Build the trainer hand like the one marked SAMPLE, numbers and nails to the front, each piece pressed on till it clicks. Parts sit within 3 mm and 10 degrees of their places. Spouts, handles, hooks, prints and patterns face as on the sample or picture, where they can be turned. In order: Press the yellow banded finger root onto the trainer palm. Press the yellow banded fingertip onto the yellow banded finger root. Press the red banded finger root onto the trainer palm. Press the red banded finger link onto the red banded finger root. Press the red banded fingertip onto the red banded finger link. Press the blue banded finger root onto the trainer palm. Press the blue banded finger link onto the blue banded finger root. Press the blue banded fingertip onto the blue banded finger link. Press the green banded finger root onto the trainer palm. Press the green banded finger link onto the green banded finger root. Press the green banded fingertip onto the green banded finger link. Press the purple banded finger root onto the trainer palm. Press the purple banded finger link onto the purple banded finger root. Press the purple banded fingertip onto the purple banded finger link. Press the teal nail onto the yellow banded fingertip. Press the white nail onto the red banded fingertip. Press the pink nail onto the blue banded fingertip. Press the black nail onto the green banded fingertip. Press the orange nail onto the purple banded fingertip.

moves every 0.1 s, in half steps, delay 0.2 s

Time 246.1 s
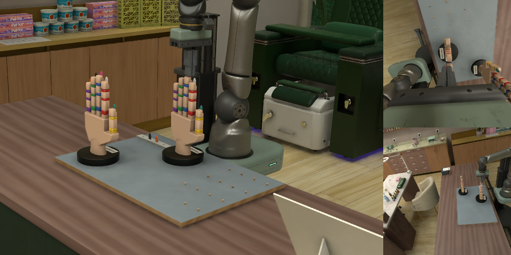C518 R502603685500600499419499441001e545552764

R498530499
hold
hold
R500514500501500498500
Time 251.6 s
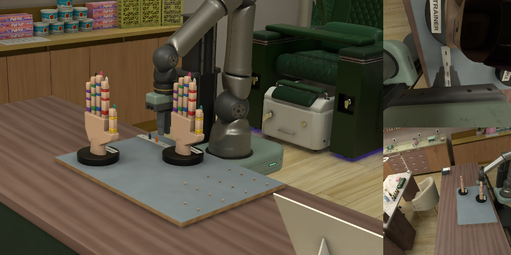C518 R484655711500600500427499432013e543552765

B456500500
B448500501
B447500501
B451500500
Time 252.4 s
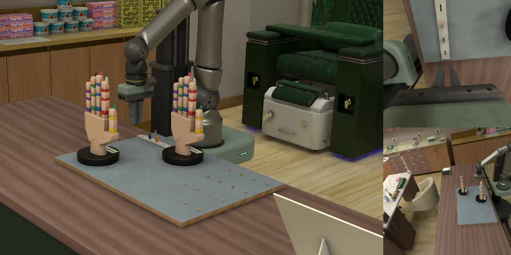C518 R459655737500600499427499432013e519552789

hold
hold
hold
hold
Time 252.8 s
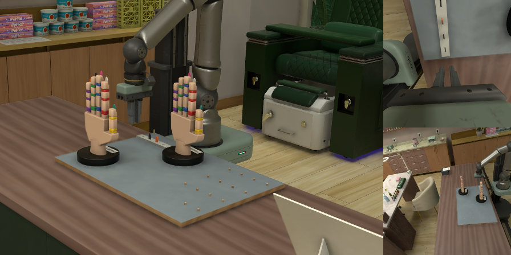C518 R459655738500600499427499432013e518552791

R505490504504504501500
R511482506509510502500
R526486509515514504500
R536494512519520504500
R542500517522522507500
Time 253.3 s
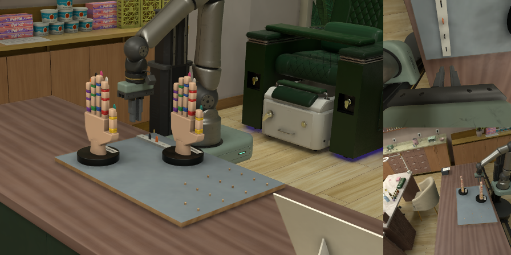C518 R460653738499600503424501435013e519552791

R544504518522522507503
R545508517522524507500
R544510515524524508500
R542512517524524511494
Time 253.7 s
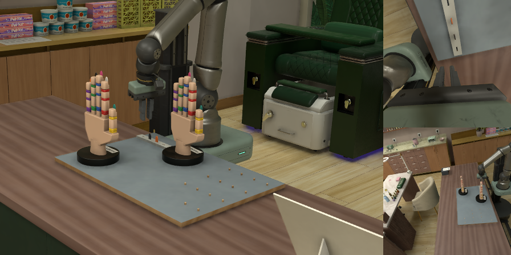C518 R469653742496598519415507448013e522552792

R542514517523522513500
R538516516522520511500
R530520513517518510500
R520522507512512507500
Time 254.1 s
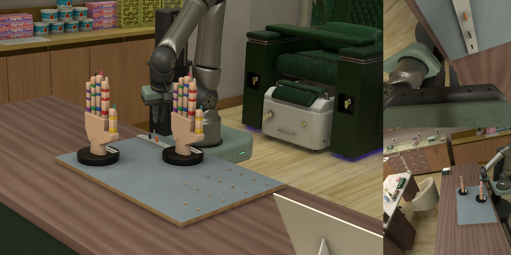C518 R479655745493592537406507466009e520552790

R509522504508506503500
R502514501502504501500
R501506498
hold
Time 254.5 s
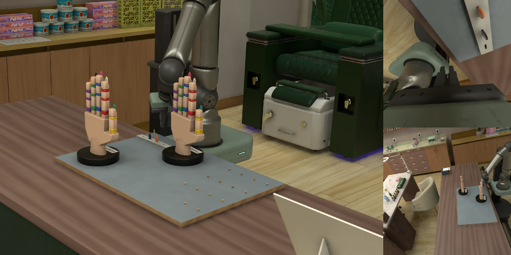C518 R484660747492588547403504476009e513552786

hold
hold
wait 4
R498490493497496498500
R496478489492492494500
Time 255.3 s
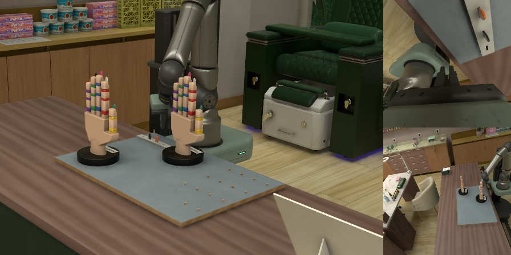C518 R484661747492588547403504476009e513552786

R490476480486486492500
R486480469481482488500
R483482462480480487500
R481482463478478489503
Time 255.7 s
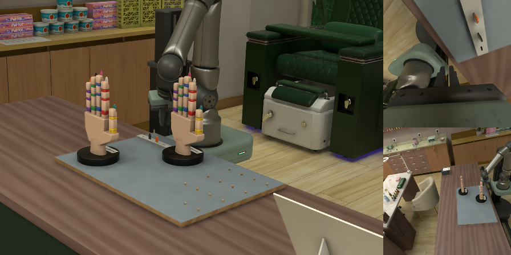C518 R483657745493591541405506470009e517552788

R480484460477476490500e516500505
R480486457477476490500
R480490457476476492500
R480492457478476493500
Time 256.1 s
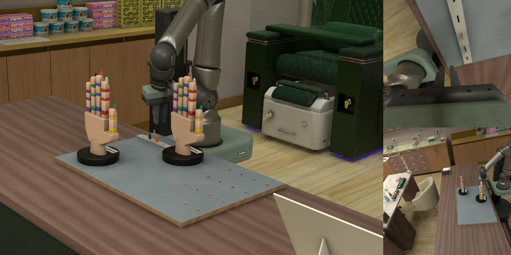C518 R478653736496597524412508453012e520552790

R480498460479478494500
R482508464479480494500
R491516478485488496500
R496520492493494500500
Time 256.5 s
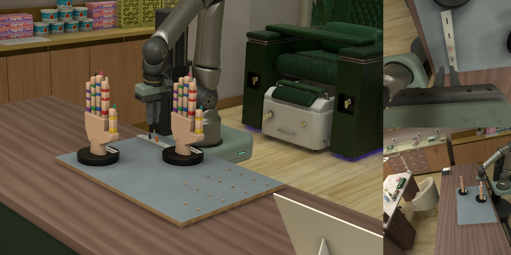C518 R474652727499600507423504437012e519552790

R498512499
R500506500
hold
hold
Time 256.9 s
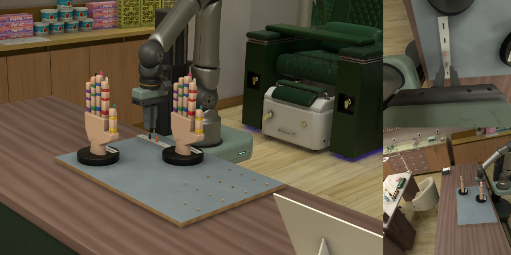C518 R472655724500600500427500432012e517552789

hold
R500504500500506500500
R500512500500510500500
R500518500500508500500
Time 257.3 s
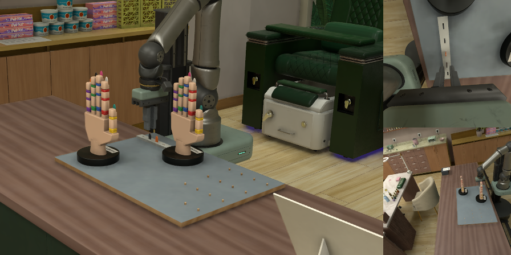C518 R472655724500600500426500432012e516552789

R502520501
R500520500
R500518500
R500510500
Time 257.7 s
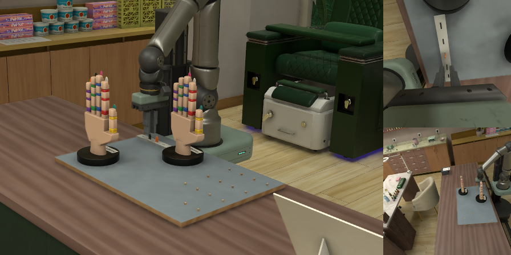C518 R473659724500600500423500436012e514552788

hold
hold
R500500500500500500487
hold
hold
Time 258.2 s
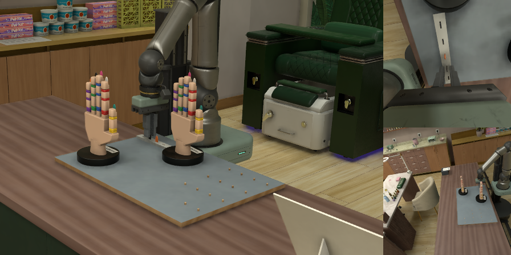C518 R473661724500600500423500436012e513552787

hold
hold
hold
R500482500
R501462498
